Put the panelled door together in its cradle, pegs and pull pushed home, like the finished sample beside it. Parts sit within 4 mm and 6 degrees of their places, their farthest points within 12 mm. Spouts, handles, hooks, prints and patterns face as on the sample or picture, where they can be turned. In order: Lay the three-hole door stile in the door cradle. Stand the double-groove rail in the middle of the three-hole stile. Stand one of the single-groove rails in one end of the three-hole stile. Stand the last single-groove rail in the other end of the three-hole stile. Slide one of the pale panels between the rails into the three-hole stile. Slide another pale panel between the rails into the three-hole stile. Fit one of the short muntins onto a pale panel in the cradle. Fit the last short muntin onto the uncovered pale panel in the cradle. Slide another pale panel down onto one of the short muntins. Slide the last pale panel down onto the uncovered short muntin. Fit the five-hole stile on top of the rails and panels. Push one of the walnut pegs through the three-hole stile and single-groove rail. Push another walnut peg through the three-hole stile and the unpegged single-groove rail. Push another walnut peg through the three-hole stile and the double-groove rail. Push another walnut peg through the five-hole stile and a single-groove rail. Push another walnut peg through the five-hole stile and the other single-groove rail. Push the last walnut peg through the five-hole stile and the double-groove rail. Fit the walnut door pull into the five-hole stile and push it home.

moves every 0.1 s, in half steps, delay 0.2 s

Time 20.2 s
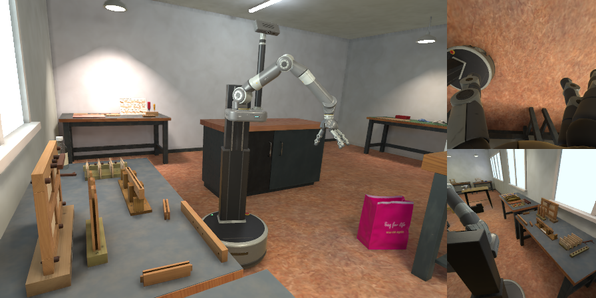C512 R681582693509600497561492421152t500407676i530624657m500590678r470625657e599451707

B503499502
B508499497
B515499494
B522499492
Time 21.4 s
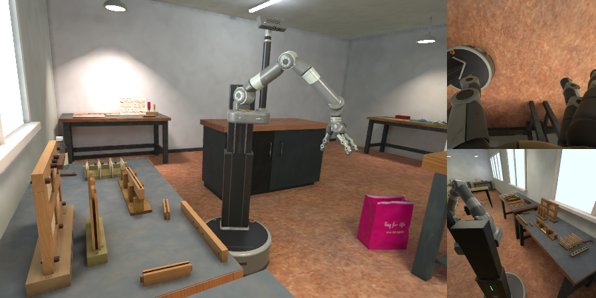C512 R674582646509600496551492414152t500407676i530624657m500590678r470625657e594451671

B565499466
B567499464
R496500498 B569499462
B570499459
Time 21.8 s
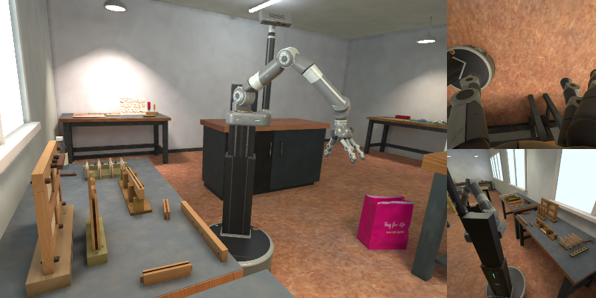C512 R663582603508600495541492409152t500407676i530624657m500590678r470625657e586451637

B570498458
B570498457
B569498459
B567498460
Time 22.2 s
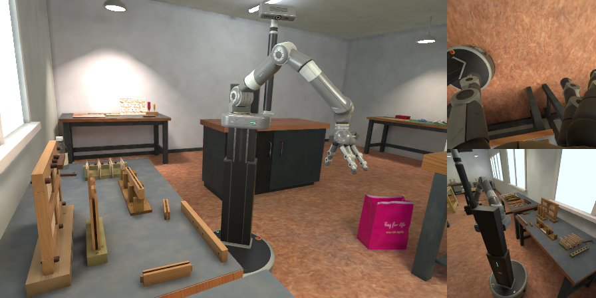C512 R642582551508600494527492404152t500407676i530624657m500590678r470625657e573451599

B565498460
B562498462
R500498500 B558499464
B554499467
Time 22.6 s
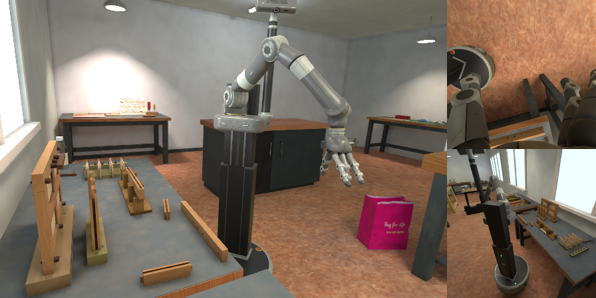C512 R618582509507600493515492401152t500407676i530624657m500590678r470625657e555451565

B550499468
B546499471
B540499476
B534499479
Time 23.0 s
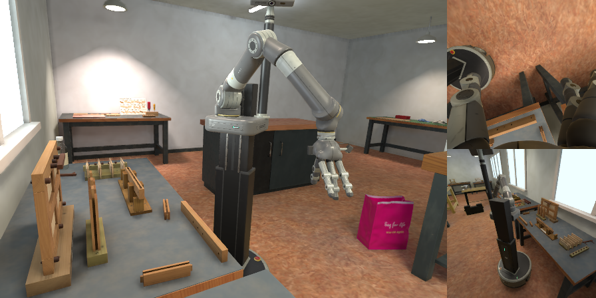C512 R595582477506600493506492400152t500407676i530624657m500590678r470625657e537451539

B527500483
R503498504 B521500488
B514500491
B508500494
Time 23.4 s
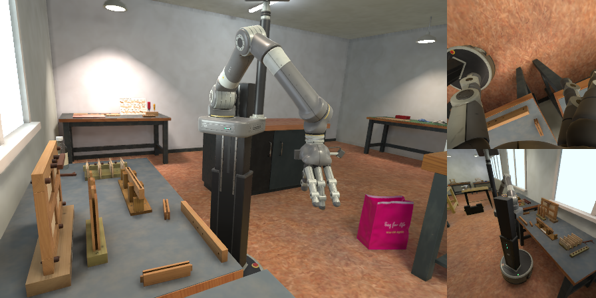C512 R580582460506600493500493400152t500407676i530624657m500590678r470625657e525451523

R501500503
hold
hold
hold
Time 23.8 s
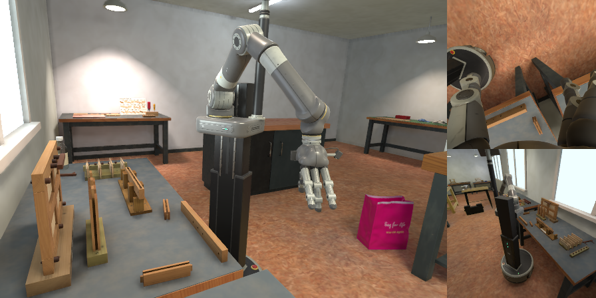C512 R577582457506600492498492400152t500407676i530624657m500590678r470625657e521451519

hold
R476496498500492500500t500508500m500493500
R449494497500482500500t500512500m500488500
R423490495500474500500m500489500
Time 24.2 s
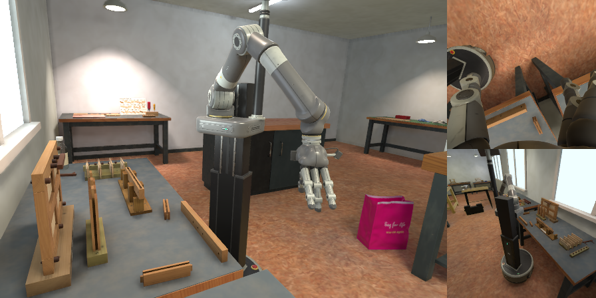C512 R576582457506600492499492400152t500407676i530624657m500590678r470625657e521451519

R406488492499470502500t500509499m500489499
R400488491499468502500t500508499m500489499
R397488492500466500500t500507500m500489500
R397488492502466501500t500507500m500488500
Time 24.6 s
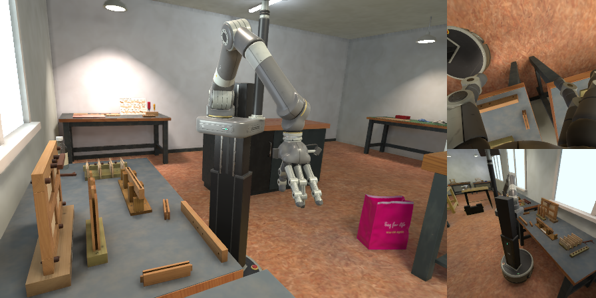C512 R561580455506600492517491402134t500419676i530624657m500577678r470625657e510447520

R395488493501466503500t500507499m500487500
R397488492499466502500t500507499m500488500
R397488492500466500500t500508499m500488500
R396488491501466503500t500509500m500488500
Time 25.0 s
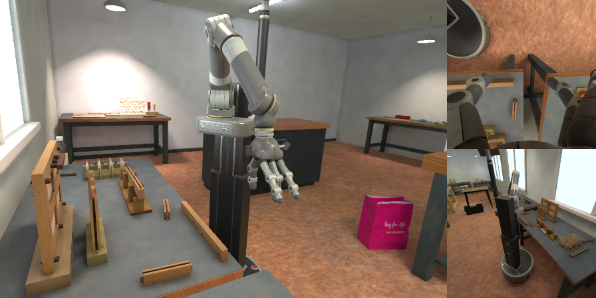C512 R535577454507600494546491411108t500429676i530624657m500560678r470625657e493443521

R397488492501466503500t500509500m500489500
R400488491499466502500t500510500m500495500
R398488490499466502500t500510500m500496500
R397488492502466501500t500510500
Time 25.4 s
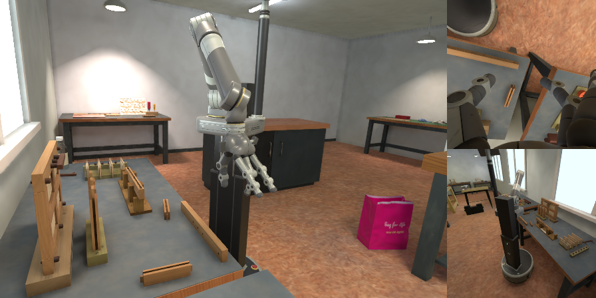C512 R515574452508600496565492425088t500437676i530624657m500548678r470625657e478442524

R396488491502466501500t500510500
R397488492499466502500t500501500m500498500
R397488492499466502500t500505500i500498502m500490499r500497502e443514517
R397488492499466502500i500501500m500499500r500501500
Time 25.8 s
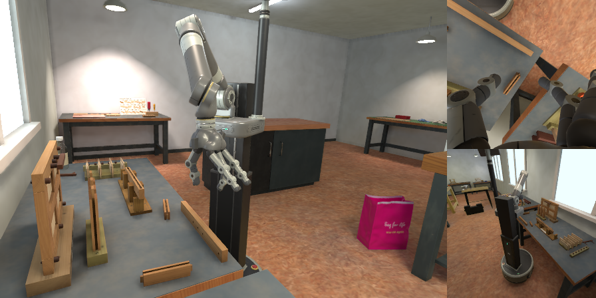C512 R489571450508600498585492448073t500449676i530624657m500544678r470625657e465444528

R398486490499466502500t500505500m500502500
R400486491499466502500t500504500
R398488490499466502500
R397490492501466503500
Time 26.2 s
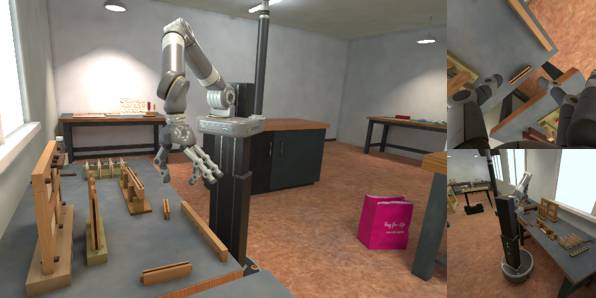C512 R466568448508600499596492472067t500452676i530625657m500542678r470625657e453447532

R397490492501466503500
R398490490499464502500
R397492492499464502500
R397496492499466502500
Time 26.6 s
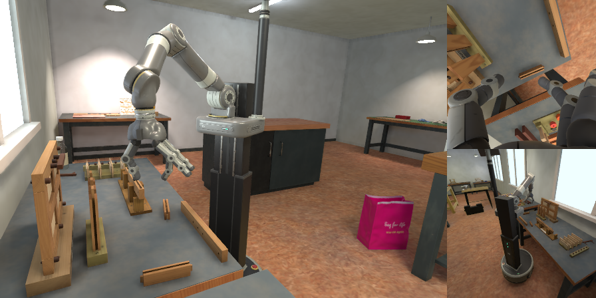C512 R443566446507600501600493499067t500454676i530624658m500544678r470625656e444452534

R398498490498466504500
R397498492498466504500
R400496491499466502500
R413500492499470502500
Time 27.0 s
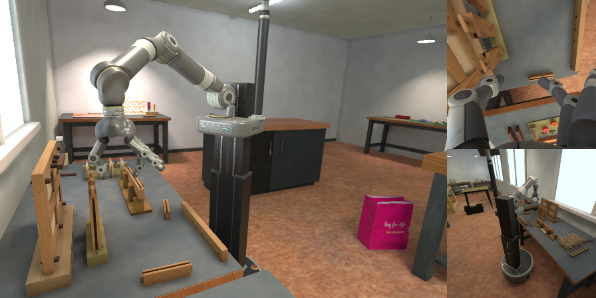C512 R420565444505600502596494526067t500454676i530624658m500544678r470625656e437460534

R430508494499476502500
R456518497499484502500
R477524497499492502500
R492516498501496503500
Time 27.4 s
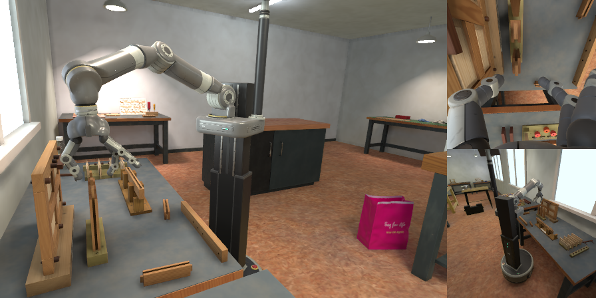C512 R402566443505600502589494546067t500454676i530624658m500544678r470625656e433470531

R498506499
hold
hold
R502520501497502501500t500508500m500492500
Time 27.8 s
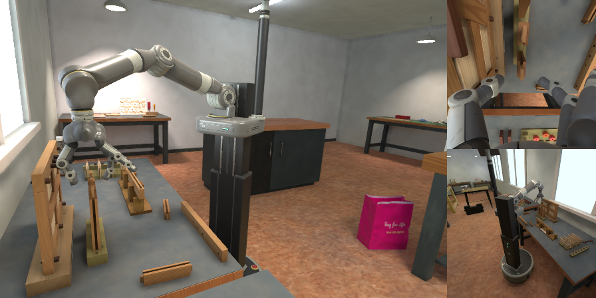C512 R400569443504600503587495548067t500454676i530624658m500544678r470625656e432473530

R503542499t500512500m500488500
R503560499t500512500m500488500e488532498
R503572499t500502500m500497500r500499501
R502580501t500509498i500498501m500487497r500496504
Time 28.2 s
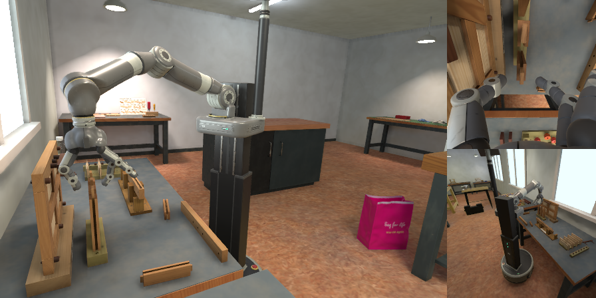C512 R401575443504600502588496548052t500461676i530624658m500536678r470625656e431475530

R500578500t500502500i500501499m500499500r500500501
R500574500t500509498i500499500m500488497r500497503
R500568500t500502501i500504496m500500502r500501499
R500556500t500504500m500498501
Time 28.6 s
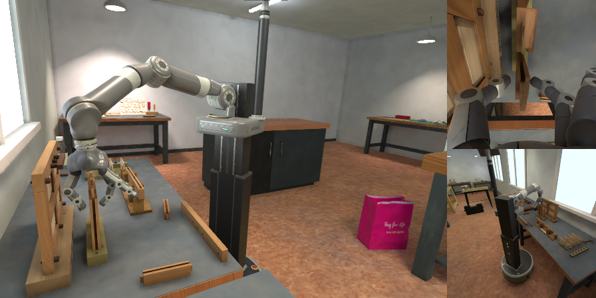C512 R401592443504600502588496548038t500467675i530621661m500528677r470624658e429484528

R499540502t500503501m500499502
R499520502t500504500m500496500
Rt500504500m500495500
Rt500504500m500495500
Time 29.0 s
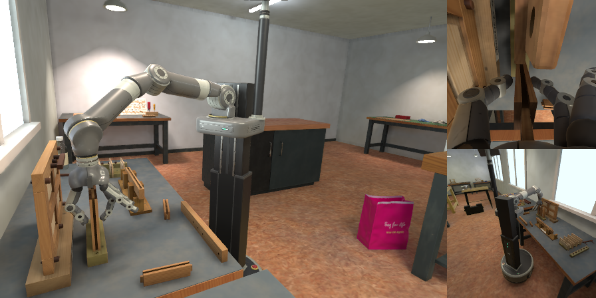C512 R401603443504600502588496548031t500471676i530619662m500525678r470623659e429492526

Rt500504500m500496500
Rt500504500m500495500
Rt500504500m500499500
Rt500504499i500505496m500492497r500501499
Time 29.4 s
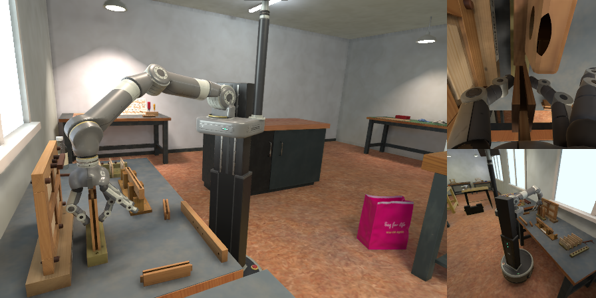C512 R401604443504600502588496548021t500476676i530619662m500520678r470623659e429492526

Rt500511496i500501499m500481492r500498502
Rt500518492i500497502m500470485r500494505
Rt500519492i500493506m500470485r500492507
Rt500520492i500493505m500470486r500491507
R500496500i500496503r500493505
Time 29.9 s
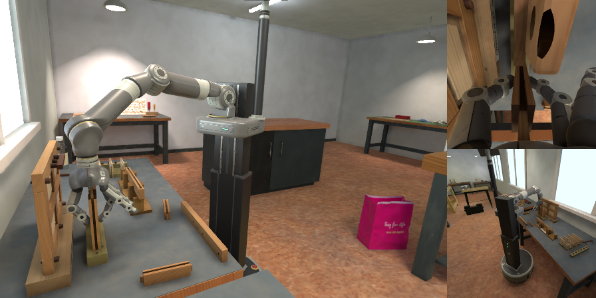C512 R401604443504600502588496548017t500477675i530618663m500518677r470620661e429492526

R500484500i500496502r500495504
R500470500t500519492i500495503r500496502
R500456500
R502450501i500494504r500499501
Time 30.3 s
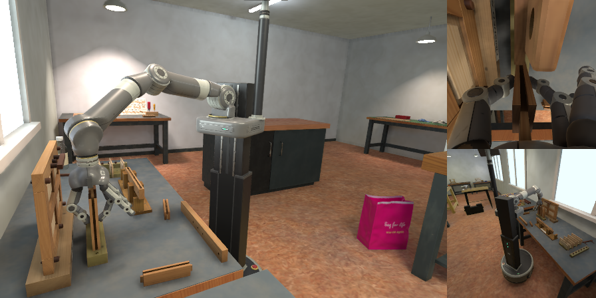C512 R401602443504600502588496548017t500478675i530610669m500518677r470611668e429491526

R506448506
R515450515e495454522
R528450536e490436540
R540450556i500501499
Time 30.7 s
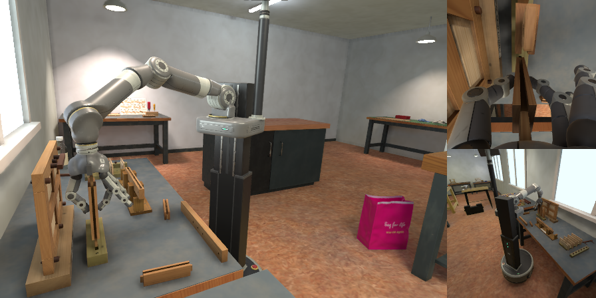C512 R401593443503600501588496548017t500478675i530605672m500518677r470604673e429484528

R538450573498500499500
R527452585
R510460594499500497500i500498501
R498468597
